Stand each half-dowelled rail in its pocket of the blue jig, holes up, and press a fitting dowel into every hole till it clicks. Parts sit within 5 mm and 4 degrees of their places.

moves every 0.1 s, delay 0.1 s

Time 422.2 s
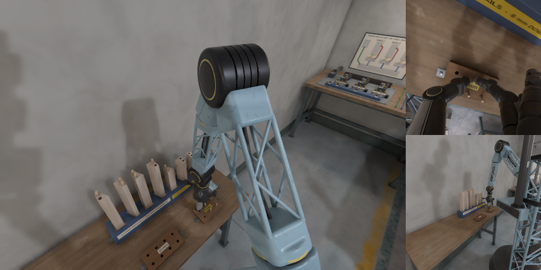C540 R506717378504600507545492589015t500480676i530615665m500518678r470615664e518538343

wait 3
Rt500500501
hold
Rt500501501
hold
R501501500t500503500i500509492r500509492
R502501500i500507494
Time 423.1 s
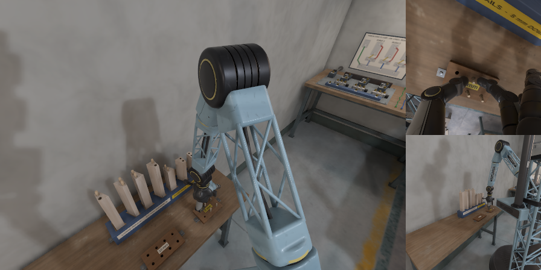C540 R506717378504600507545492589017t500478676i530615665m500518679r470615664e518538343

Rt500504500i500508493m500495500
Rt500506500m500494500r500504497
R501501499m500494500
Rt500506500m500494500
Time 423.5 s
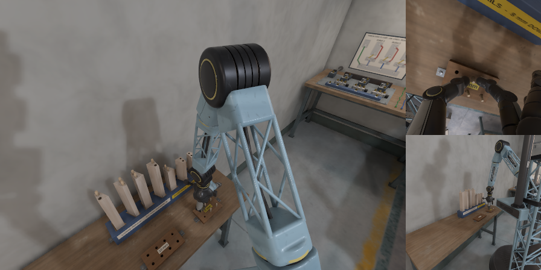C540 R506717378504600507545492589011t500481676i530623658m500515679r470624657e519538343

Rt500506500m500494500
Rt500502499i500499501m500495498r500498502
Rt500502498i500495505m500494496r500493506
Ri500493506m500494496r500493506
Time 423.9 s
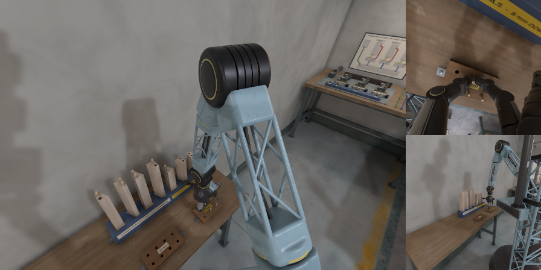C540 R506717378504600507545492589004t500485677i530624658m500512679r470624657e518538343

Ri500494505r500492506
R500500500m500495498r500493505
Rr500493505
hold
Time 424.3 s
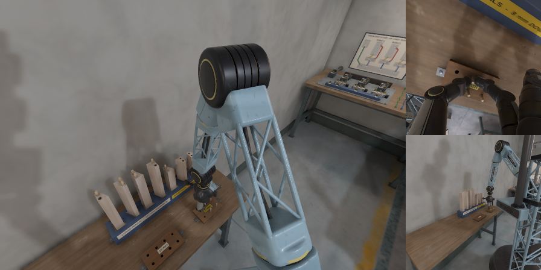C540 R506717378504600507545492589004t500484675i530615665m500512678r470616664e518538343

hold
hold
Rt500501500i500501499m500498499
Rt500501500i500501500m500499500r500501499
Rt500499500i500501500m500501500
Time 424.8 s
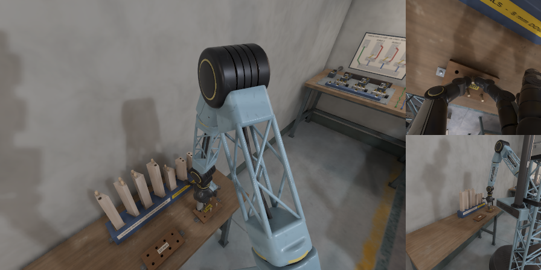C540 R506717378504600507545492589004t500484676i530614666m500512678r470611667e518538343

hold
Rt500498500m500501500
Rt500498500m500501500
Rt500495500m500503500
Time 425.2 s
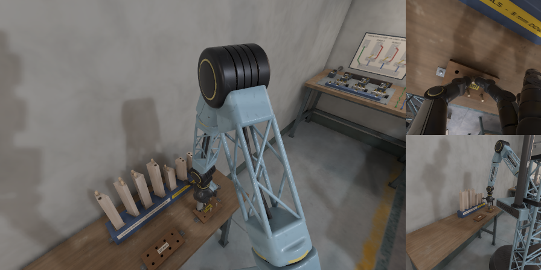C540 R506717378504600507545492589007t500483676i530614666m500514678r470612666e518538343

Rt500495500
Rt500495500
hold
hold
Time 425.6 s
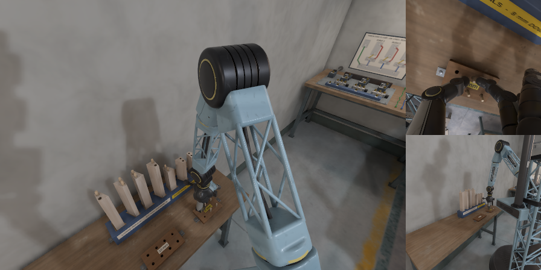C540 R506717378504600507545492589013t500479675i530613666m500516678r470612666e518538343

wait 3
R501500500t500502501i500511490m500501500r500512491
Rt500500501m500497500
Rt500504501m500494500
Rt500505500
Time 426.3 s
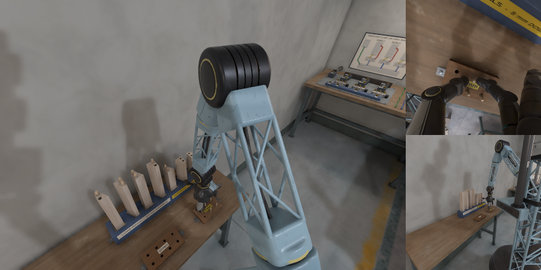C540 R506717378504600507545492589012t500479676i530618662m500514679r470623658e518538343

Rt500506500m500494500
Rt500506500m500494500
Rt500501500m500498499
Rt500503499i500504496m500494497r500498502
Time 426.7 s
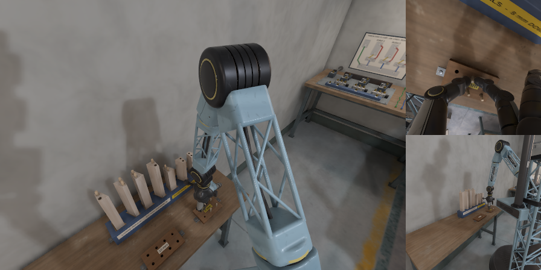C540 R506717378504600507545492589005t500483677i530619662m500511680r470624657e519538343

Ri500502499r500494505
Rt500505498i500500499m500492497r500493506
Ri500499500
Ri500497502r500495504
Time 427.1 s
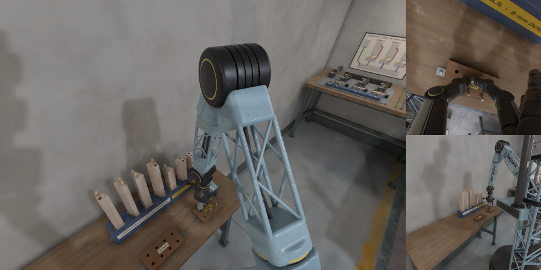C540 R506717378504600507545492589004t500483676i530618662m500510679r470619662e518538343

Rt500504499i500494505r500496503
hold
Ri500494504r500498502
Ri500498501r500498501
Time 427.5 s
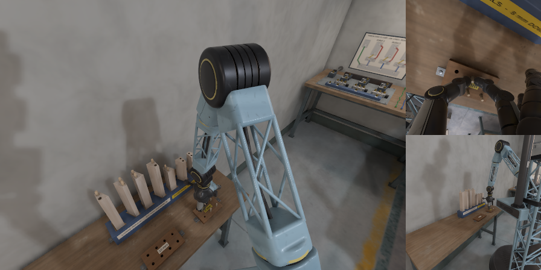C540 R506717378504600507545492589004t500483676i530611667m500511679r470615665e518538343

hold
Ri500499500r500500499
Ri500499501r500498501
R500499500
R500497500
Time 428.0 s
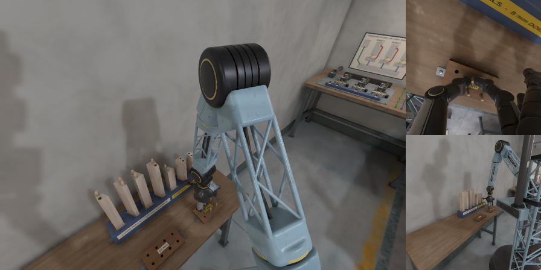C540 R506717378504600507545492589004t500484676i530610668m500511679r470613666e518538343

R500493500
R500487500
R500479501
R498470504
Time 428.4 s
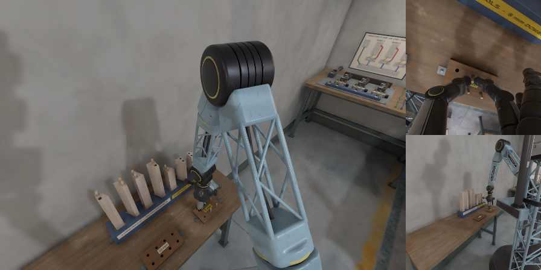C540 R507713378504600507545492589004t500483676i530610668m500510679r470611668e521534339

R495460512500502500500
R491451522
R488444530500503501500e529480478
R486441534499503501500e525483479
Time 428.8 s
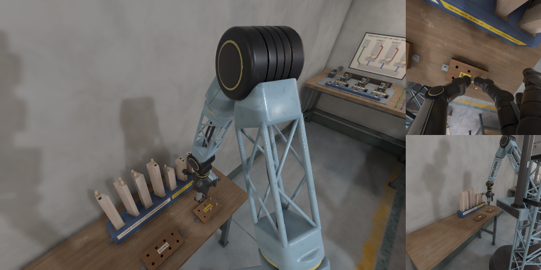C540 R505699382504600507546492588004t500483676i530610668m500510679r470611668e528527332

R484440536499503500500e517487481
R479441535499502500500e509491484
R471443533500500500500e502494489
R466448531500499500500
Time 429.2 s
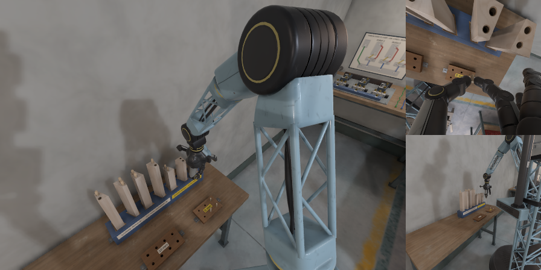C540 R497671397504600507550492586004t500483676i530610668m500510679r470611668e536520323

R458459529500497500500
R454471527500497500500
R458484522500497500500
R468494516500498500500
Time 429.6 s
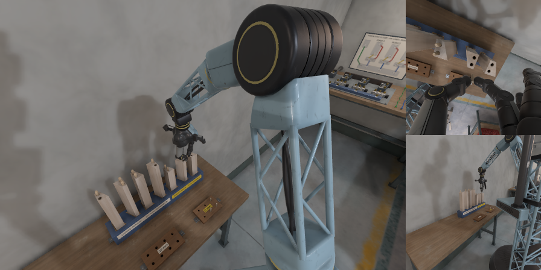C540 R480656409504600507547492588004t500483676i530610668m500510679r470611668e531523326

R484503509
R496509503
R502508500
R502505499
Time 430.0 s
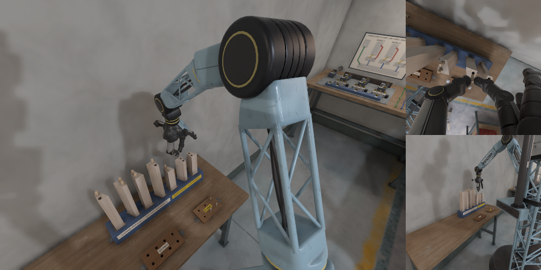C540 R474657412504600507546492589004t500483676i530610668m500510679r470611668e528525329

hold
R501502500
R501501500
hold
